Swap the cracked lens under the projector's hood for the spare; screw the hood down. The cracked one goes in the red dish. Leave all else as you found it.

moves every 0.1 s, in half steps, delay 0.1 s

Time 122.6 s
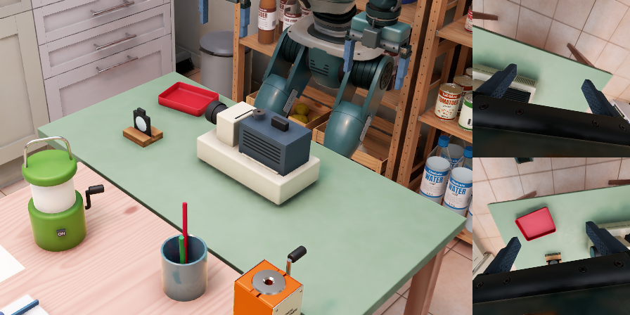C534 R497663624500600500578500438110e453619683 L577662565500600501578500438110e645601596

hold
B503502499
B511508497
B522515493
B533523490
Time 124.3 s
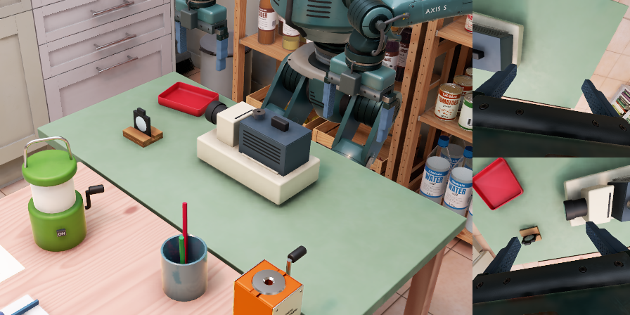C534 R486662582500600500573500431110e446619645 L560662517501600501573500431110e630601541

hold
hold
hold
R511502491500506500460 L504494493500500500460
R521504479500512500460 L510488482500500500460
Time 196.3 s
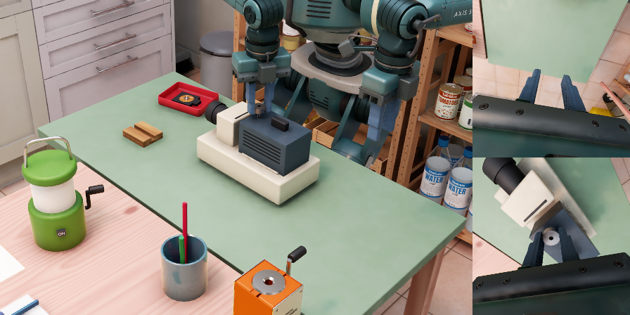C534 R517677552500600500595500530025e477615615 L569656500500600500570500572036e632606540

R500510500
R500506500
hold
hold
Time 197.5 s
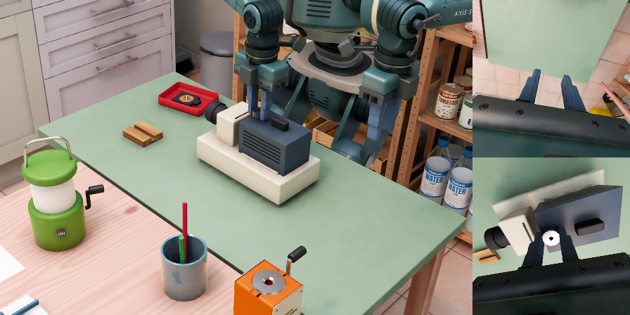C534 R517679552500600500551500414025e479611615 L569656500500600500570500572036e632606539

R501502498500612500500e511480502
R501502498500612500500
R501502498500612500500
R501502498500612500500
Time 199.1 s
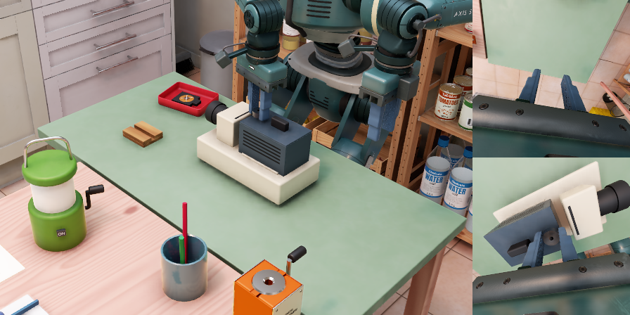C534 R517679552500600500460500592025e486601616 L569656500500600500570500572036e632606539

R500502500500614497500
R500502500500612497500e497502500
R500502500500610500500
R500502500500604500510
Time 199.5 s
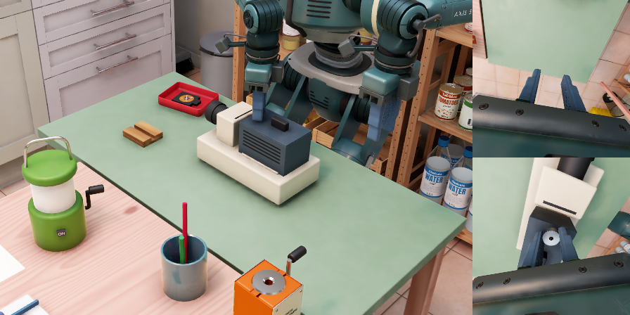C534 R517679552500600500530500595025e486601616 L569656500500600500570500572036e632606539

R500502500500564500509
R500500500500514500500
R500498500500454500500
R500498500500410500500
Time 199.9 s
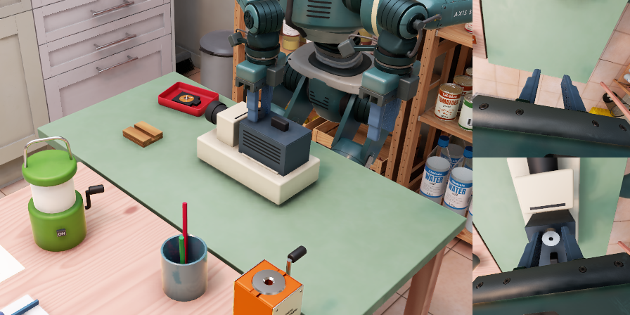C534 R517679552500600500553500585034e487600617 L569656500500600500570500572036e632606540

R500500500500390500500
R498500499500388500500
R498500499500388500500
R500500500499390502500
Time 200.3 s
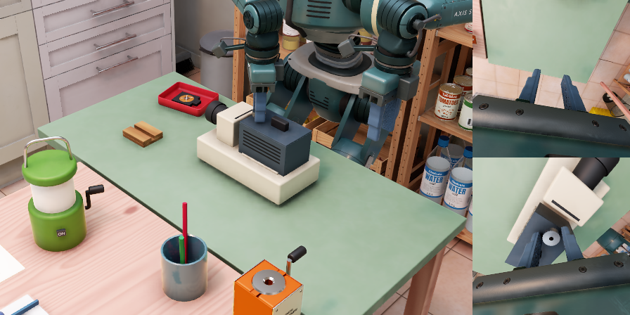C534 R517679552500600500475500597034e483605616 L569656500500600500570500572036e632606540

R500500500499388502500
R500500500500390500500
R500500500500388500500
R500500500500388500500
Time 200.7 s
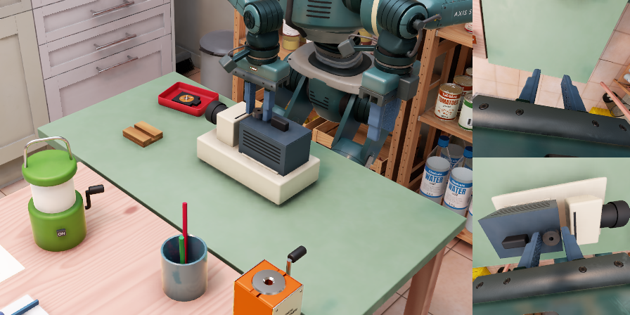C534 R517679551500600500412500547034e480609616 L569656500500600500570500572036e632606540

R500500500500388500500
R500500500500388500500
R500500500499390502500
R500500500497388500500
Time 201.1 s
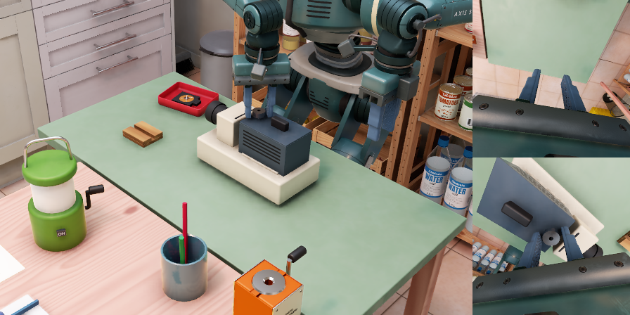C534 R517679551500600500405500468034e478613615 L569656500500600500570500572036e632606540

R500500500500388500500
R500500500500390500500
R500500500500388500500
R500500500500388500500
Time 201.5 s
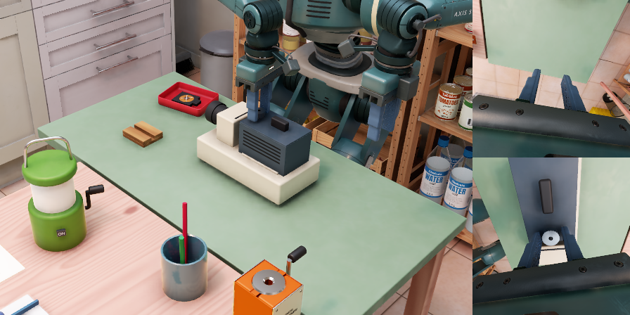C534 R517679552500600500458500409034e477617615 L569656500500600500570500572036e632606540

R500500500500388500500
R500500500500388500500e498506499
R500500500499388502500
R500500500499388502500
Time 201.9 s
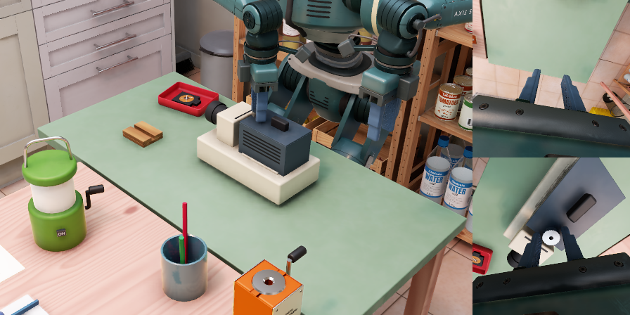C534 R517679551500600500529500404034e476618615 L568656500500600500570500572036e632606540

R500500500500388500500
R500500500500388500500
R500500500500390500500
R500498500500388500500
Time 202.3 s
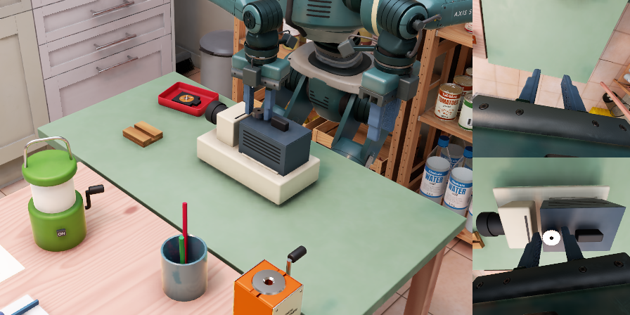C534 R517679551500600500594500465034e476621615 L569656500500600500570500572036e632606539

R500500500500388500500
R502500501499394502485
R500500500499430502500
R500500500500470500500
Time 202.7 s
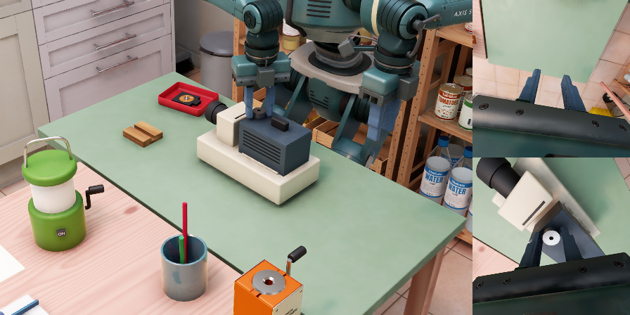C534 R517679552500600500594500534026e475623614 L569656500500600500570500572036e632606539

hold
hold
R500500500500500500500
R500500500500500500490
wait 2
R500500500500546500500
R500500500500592500500
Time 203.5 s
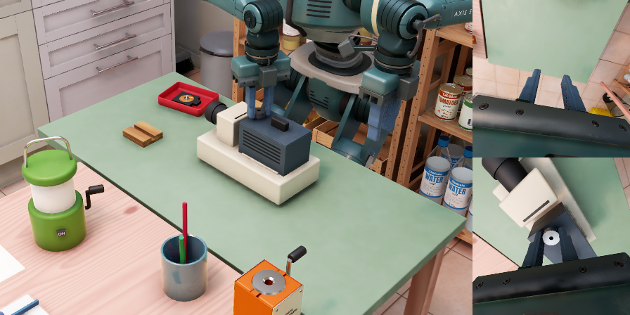C534 R517679552500600500593500537025e475623614 L569656500500600500570500572036e632606539

R500500500500612500500
R500500500501612498500e503488500
R500500500501612498500
R500500500500612500500
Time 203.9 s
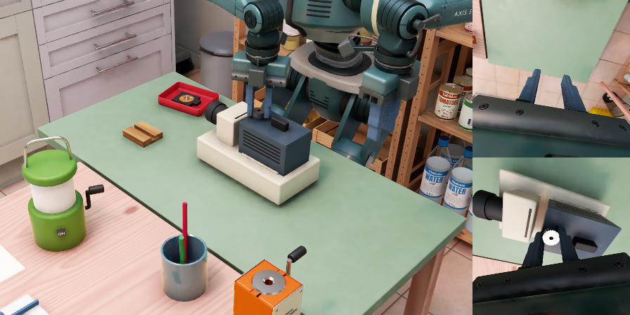C534 R517679552500600500590500455025e476620614 L569656500500600500570500572036e632605539

R500500500500612500500
R498500499500612500500
R498500499500612500500
R498500499498612499500
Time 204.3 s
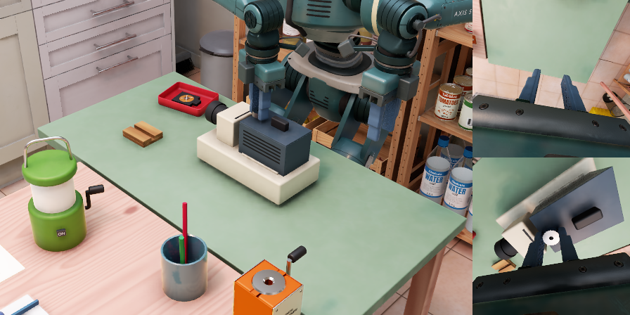C534 R517679552500600500528500404025e476618615 L569656500500600500570500572036e632605539

R498500499498612499500e503482503
R500500500501612498500
R500500500500612500500
R500500500500612500500
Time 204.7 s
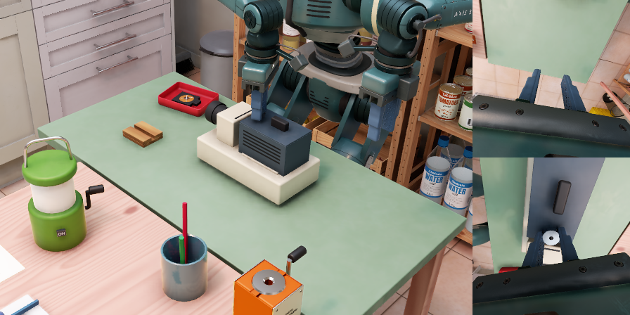C534 R517679552500600500449500414025e477615615 L569656500500600500570500572036e632606539

R500500500500612500500
R500500500501612498500
R500500500501614498500
R500500500500612500500
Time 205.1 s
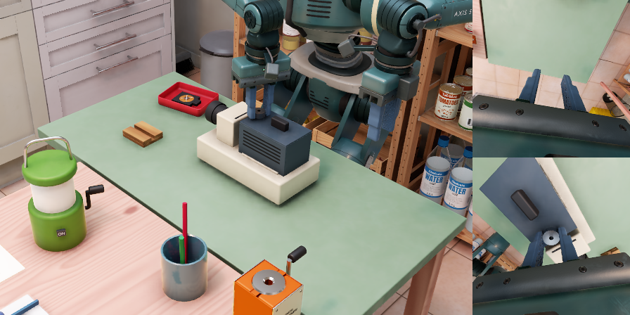C534 R517679551500600500402500479025e478612615 L569656500500600500570500572036e632606539

R500500500501614498500e510476503
R500500500500612497500
R500500500500612500500
R500500500500612500500
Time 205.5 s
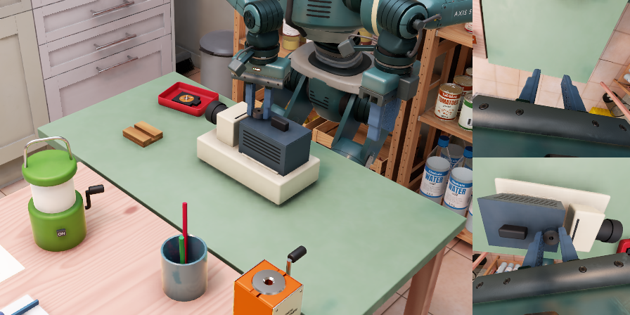C534 R517679552500600500418500558025e481608616 L569656500500600500570500572036e632606539

R500500500500612500500
R500500500500614500500
R501500498500614500500
R503500500498612499500
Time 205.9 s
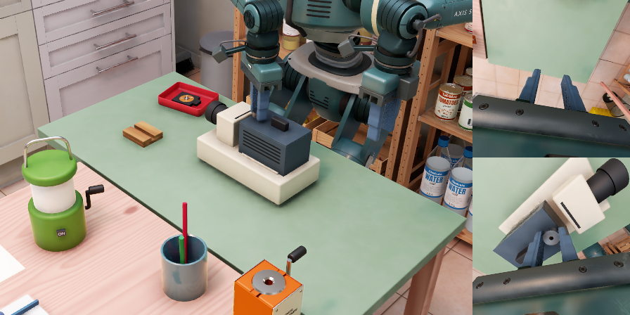C534 R517679552500600500486500599025e484604616 L569656500500600500570500572036e632606539

R503500500498612499500
R503500500500604500510
R501500498500564500500
R501500498500512500500
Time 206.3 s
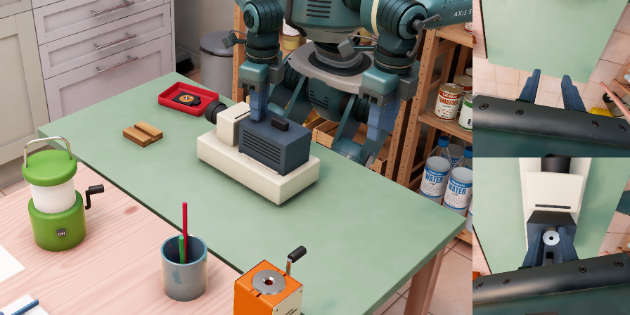C534 R517679552500600500559500581030e487600616 L568656500500600500570500572036e632606539

R500500500500454500500
R499500502500412500500 L500500500
R499500502500392500500
R500500500500388500500
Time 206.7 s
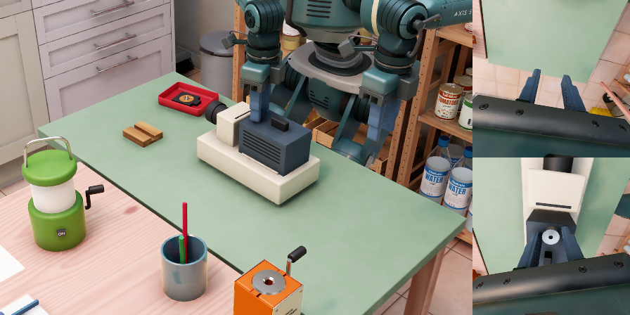C534 R517679552500600500523500597035e484603616 L569656500500600500570500572036e632606540

R500500500500388500500
R498500499500388500500
R498500499500388500500
R500500500499388502500
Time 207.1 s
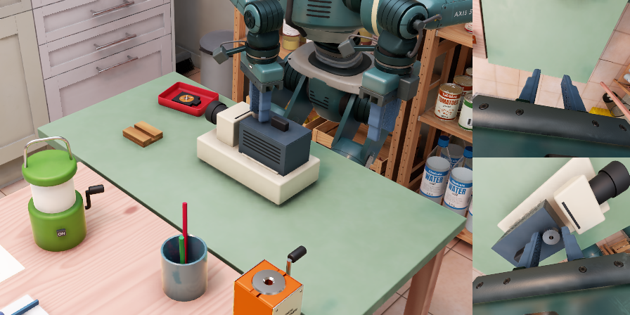C534 R517679551500600501444500583035e481608615 L569656500500600500570500572036e632606540

R500500500497388500500
R500500500500388500500
R500502500500390500500
R500502500500388500500
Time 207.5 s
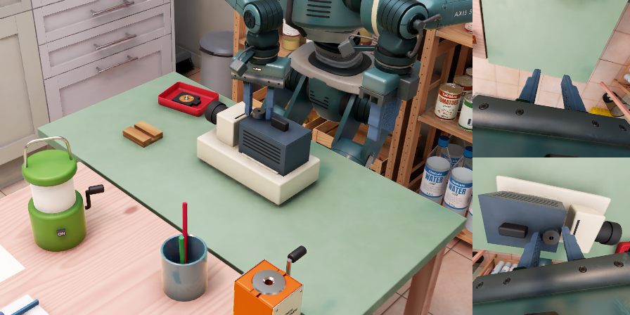C534 R517679551500600500401500516035e479612615 L569656500500600500570500572036e632606540

R500500500500388500500e494512500
R500500500500386500500
R500500500499388502500
R500500500499390502500
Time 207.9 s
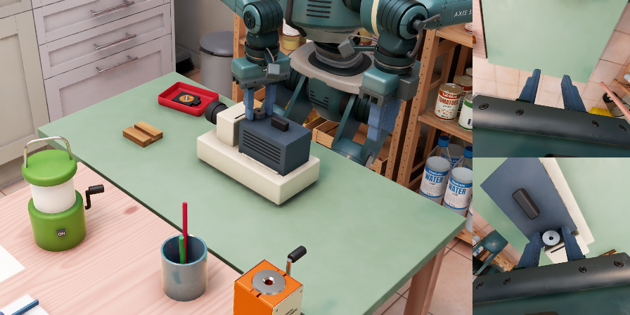C534 R517679551500600500421500439035e477615615 L569656500500600500570500572036e632606540

R500500500500388500500
R500500500500388500500
R500500500500386500500
R500500500500386500500
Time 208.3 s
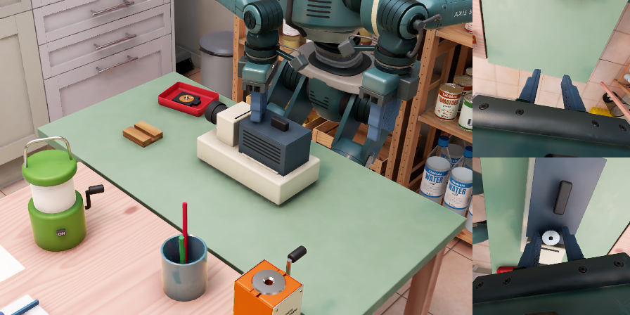C534 R517679551500600500491500400035e476618615 L569656500500600500570500572036e632606539

R500500500500390500500
R500500500500390500500
R500502500500388500500
R500500500499386502500e500500500
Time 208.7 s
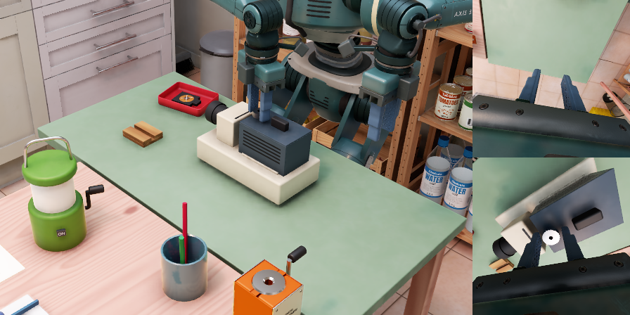C534 R517679552500600500566500425035e476621614 L569656500500600500570500572036e632606539

R500500500499388502500
R500500500500388500500
R500500500500388500500
R500500500500394500484
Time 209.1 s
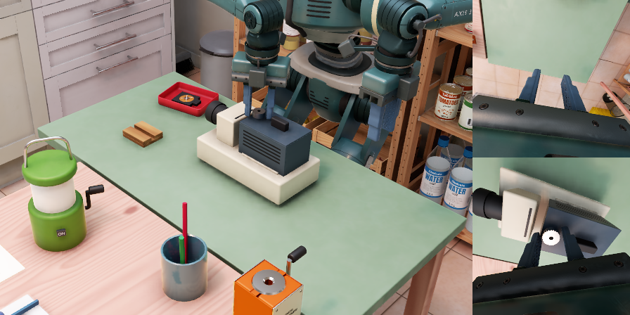C534 R517679551500600500600500498035e476622614 L569656500500600500570500572036e632606540

R500500500500432500500
R500500500500470500500
hold
hold
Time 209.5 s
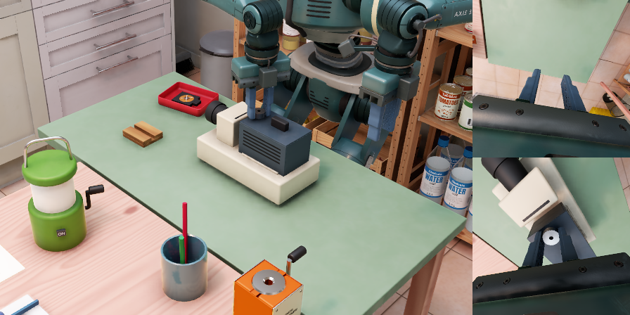C534 R517679551500600500592500540024e476623614 L569656500500600500570500572036e632606540

R500500500500500500492
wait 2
R500500500500544500490
R500500500500588500500
R500500500500606500500
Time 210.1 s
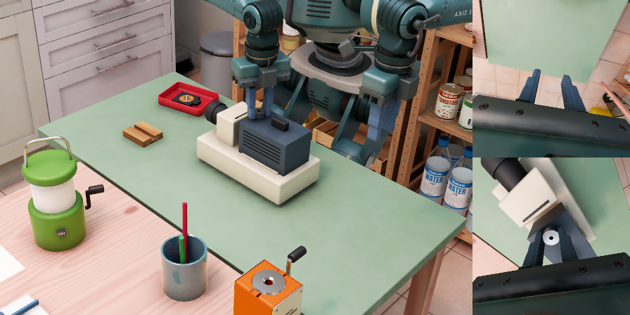C534 R517679551500600500598500520024e476622614 L569656500500600500570500572036e632606540

R500500500500608500500
R500500500500608500500
R500500500500608500500
R500500500501606498500
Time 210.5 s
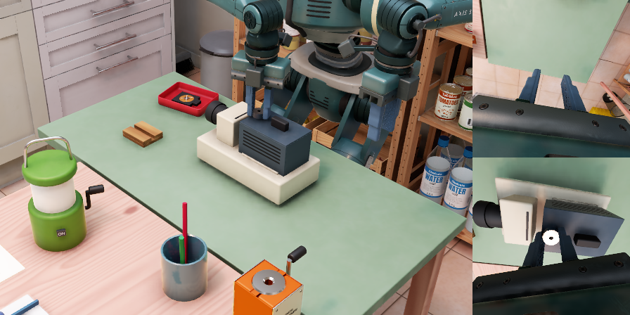C534 R517679551500600500583500444024e476621615 L569656500500600500570500572036e632606540

R500500500501606498500
R500500500500606500500
R500500500500606500500e504482501
R500500500500606500500
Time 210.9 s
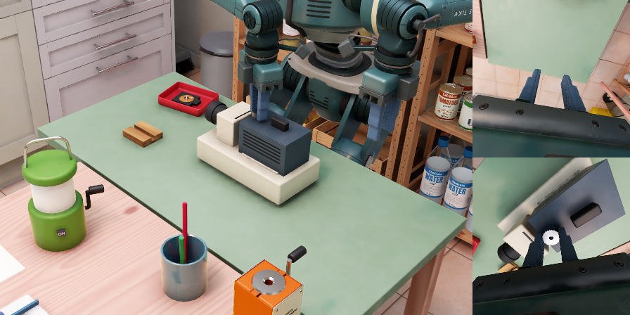C534 R517679552500600500520500402024e476618615 L569656500500600500570500572036e632606540

R500500500501608498500
R500500500501608498500
R500500500501606498500
R500500500500606500500
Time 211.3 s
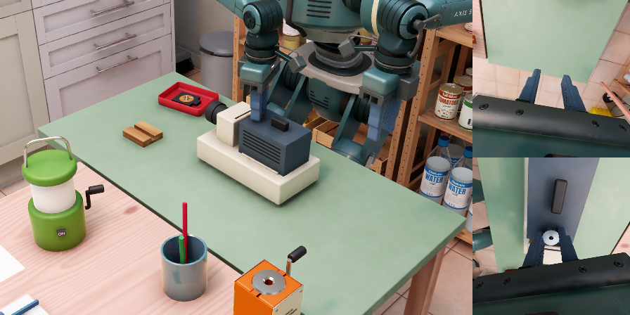C534 R517679552500600500445500417024e477616615 L569656500500600500570500572036e632606540

R500500500500606500500
R500500500501608498500
R500500500501608498500
R500500500501608498500
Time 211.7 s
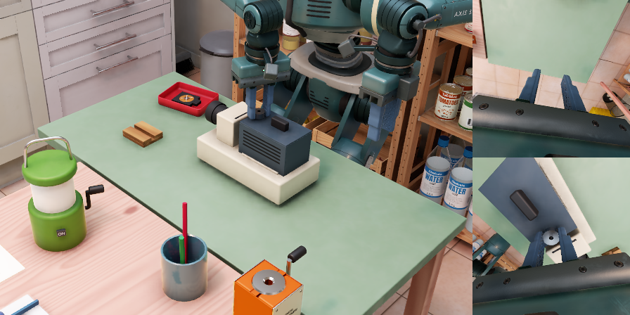C534 R517679552500600500402500479024e478613615 L569656500500600500570500572036e632606540

R500500500500608500500e511476502
R500500500500608500500
R500500500500608500500
R500500500500606500500
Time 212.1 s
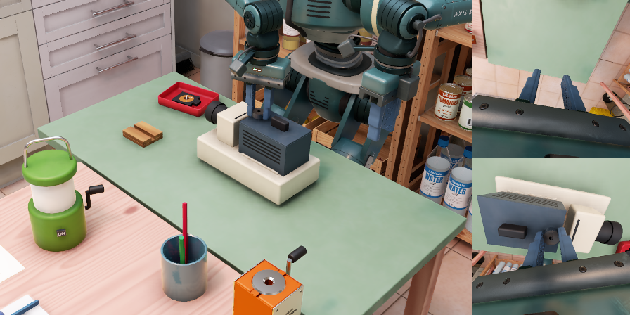C534 R517679552500600500416500555024e480609616 L569656500500600500570500572036e632606540

R500500500500604500500
R500500500500594500500
R500500500500580500500
R500500500501572498500
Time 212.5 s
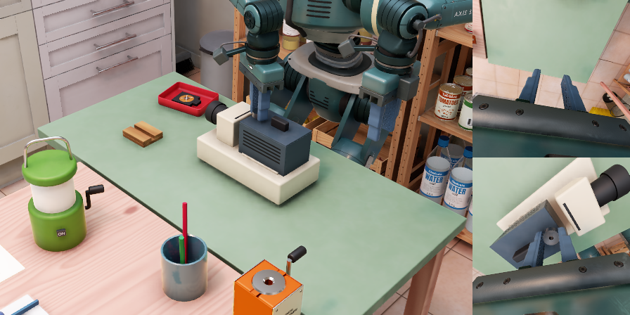C534 R517679552500600500473500596024e482605616 L569656500500600500570500572036e632606540

R500500500501572498500
R500500500500572500500
R500500500500566500500
R500500500500542500500
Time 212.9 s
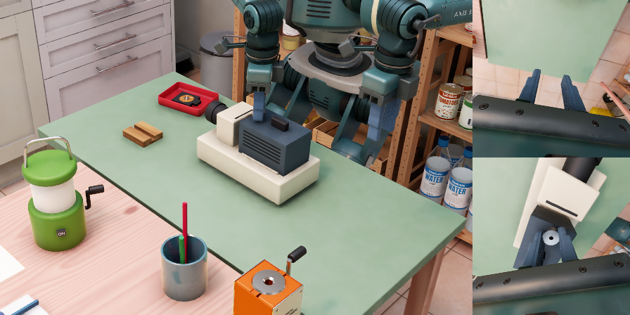C534 R517679552500600500525500597024e484603616 L569656500500600500570500572036e632606540

hold
hold
hold
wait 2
R500500500500498500511
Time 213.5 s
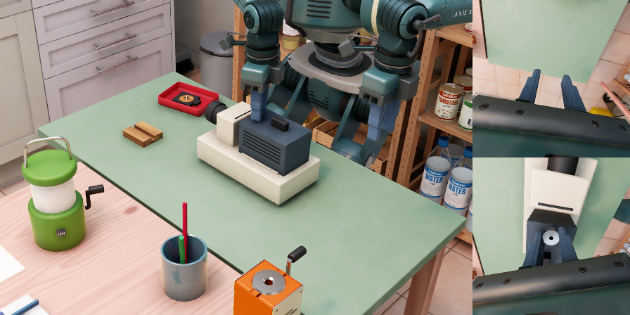C534 R517679552500600500537500593024e485603616 L569656500500600500570500572036e632606540

R500500500500496500500
R500500500500470500500
R500498500500430500500
R500500500500400500500
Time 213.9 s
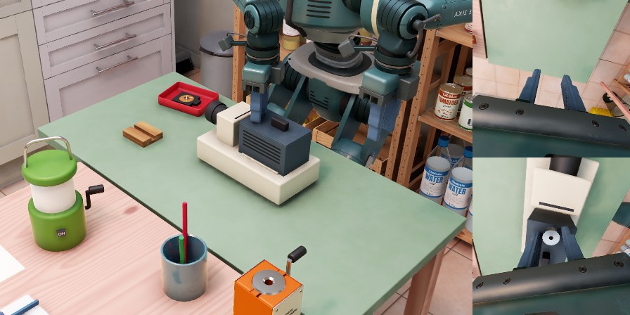C534 R517679552500600500522500598035e483604616 L569656500500600500570500572036e632606540

R500500500500390500500
R500500500500388500500
R500500500500390500500
R500500500499388502500
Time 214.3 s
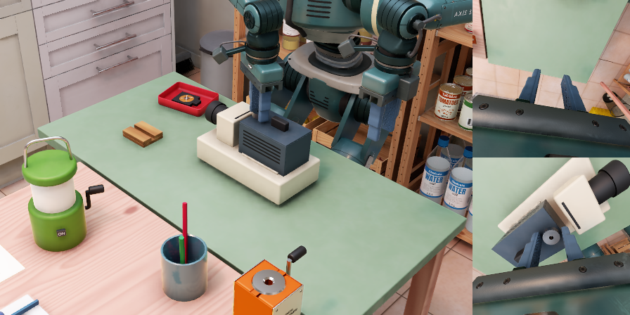C534 R517679552500600500445500583035e480609616 L569656500500600500570500572036e632606540

R498500499499388502500
R500500500500388500500
R500500500500388500500
R500500500500388500500
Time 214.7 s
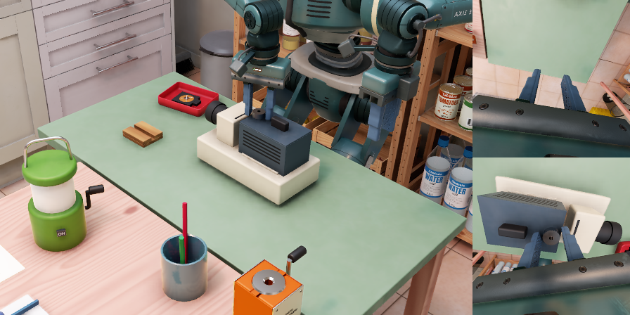C534 R517679552500600500401500517035e478613615 L569656500500600500570500572036e632606540

R500500500500388500500e496510499
R500500500500390500500
R501500498498388499500
R500500500500388500500
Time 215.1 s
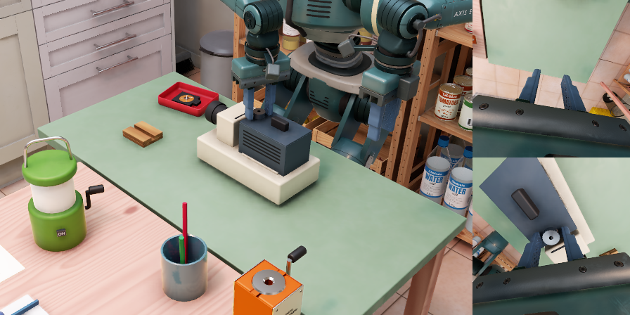C534 R517679551500600500420500440035e477615615 L569656500500600500570500572036e632606539

R500500500499388502500
R501500498499388502500
R500502500500388500500
R500502500500388500500
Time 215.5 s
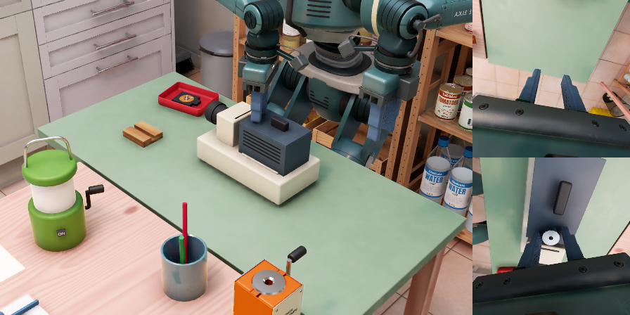C534 R517679551500600500489500401035e476618615 L569656500500600500570500572036e632606540

R500500500500388500500
R500500500500390500500
R500500500500390500500
R500500500499390502500
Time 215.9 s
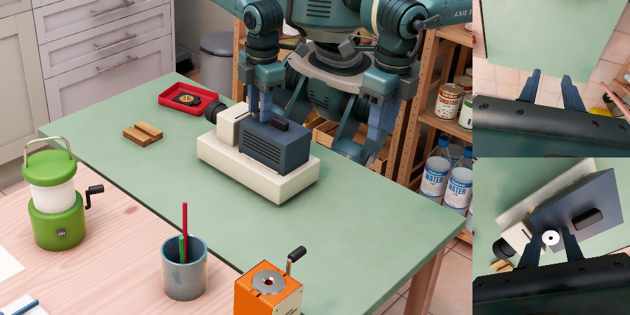C534 R517679551500600500565500424035e476621614 L569656500500600500570500572036e632606540

R500500500499390502500
R500500500500390500500
R500500500500388500500
R500500500500410500484
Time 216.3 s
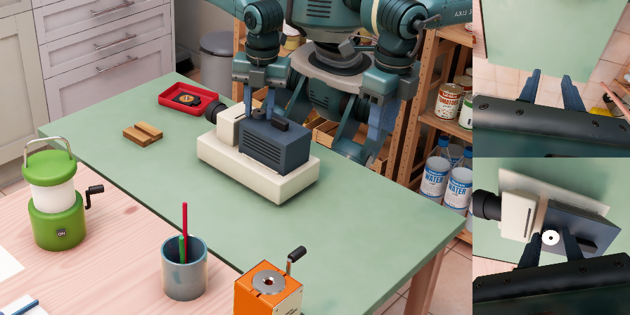C534 R517679551500600500600500496035e475623614 L569656500500600500570500572036e632606540

R500500500500452500500
R500500500500484500500
hold
hold
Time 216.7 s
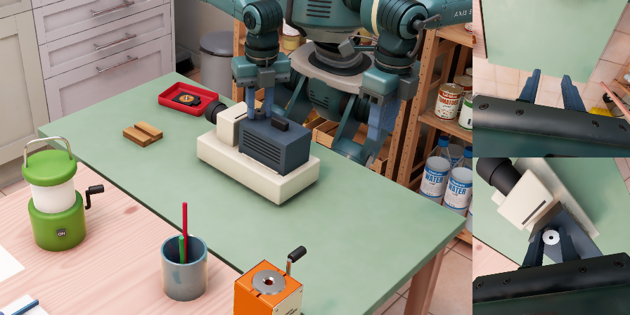C534 R517679551500600500596500528025e475623614 L569656500500600500570500572036e632606539

hold
R500500500500500500490
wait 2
R500500500500530500500
R500500500500560500500e503488500
R502500501500572500500
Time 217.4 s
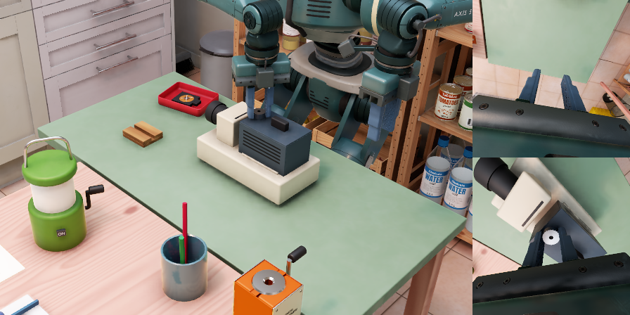C534 R517679551500600500600500507025e476622614 L569656500500600500570500572036e632606539

R502500501500572500500
R502500501500572500500
R502500501500572500500
R503500500501572498500
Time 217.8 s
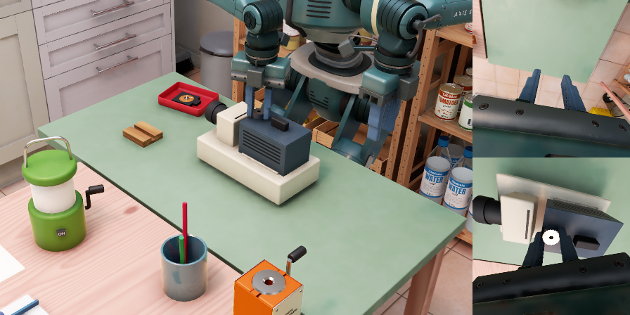C534 R517679551500600500589500455025e476621615 L569656500500600500570500572036e632606540

R503500500501572498500
R503500500500574500500
R503500500500574500500
R503500500501572498500
